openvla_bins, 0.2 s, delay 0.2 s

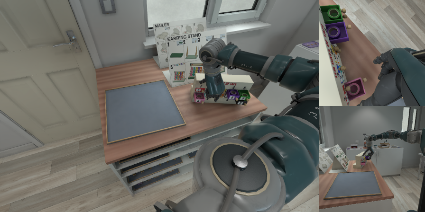R 237 -73 674, -11 22 97, 59 80 -12, 67, tips 15 -9 124, 15 102 125, 7 44 74, -10 40 66, -22 39 59. Base. Head -50 48. Camera 1421, 0 -67 -74

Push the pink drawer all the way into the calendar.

125 124 132 137 135 154 178 128 128 128 128 128 128 128 128 128 128 128 128 128 128 128 128 128 128 128 128
